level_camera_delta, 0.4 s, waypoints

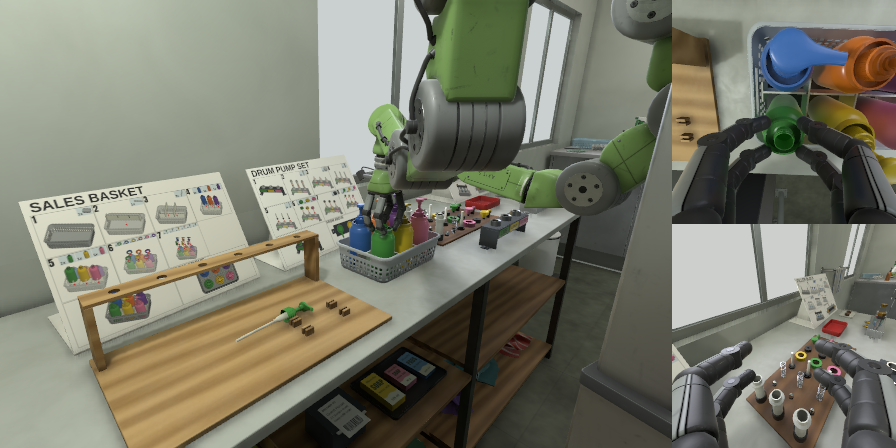R 308 197 1133, 12 24 96, 99 0 -12, 68, tips 18 -42 146, 18 42 146, -18 42 147, -18 -42 147. L 122 297 891, 0 100 0, 71 0 71, 27, tips 19 21 146, 18 -22 146, -18 -22 146, -18 22 146. Base. Camera 1276, 0 31 95, 100 0 0

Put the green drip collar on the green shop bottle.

R500500500500499499501t501501500i500500500m500500500r500500500 L499503500499501499502t500501500i500499500m500499500r500501500 B500500500
